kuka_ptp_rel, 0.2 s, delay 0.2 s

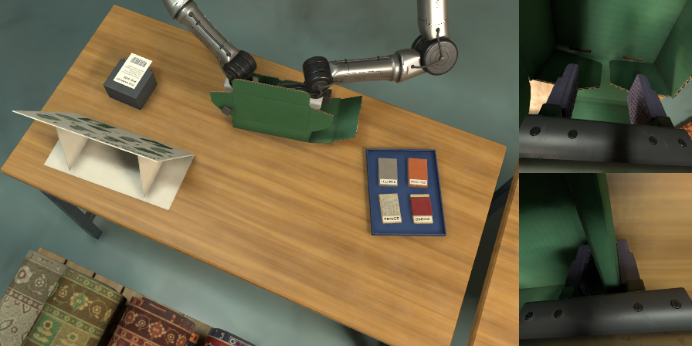R joints 58 22 -104 87 59 -65 63, 438 -73 36, 0 0 -100, 22 -97 0, 27. L joints 25 31 -57 106 37 -94 -22, 397 143 84, 1 1 -100, -98 -21 -1, 59. Torso joints 499. Base. Camera 1174 362 1449, -35 -18 -92, -44 90 -1

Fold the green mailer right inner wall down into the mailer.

R: PTP_REL {A1 -0.44, A2 1.39, A3 0.91, A4 0.43, A5 1.19, A6 2.17, A7 -1.92}
R: GRIP(0.5)
L: GRIP(60.1)
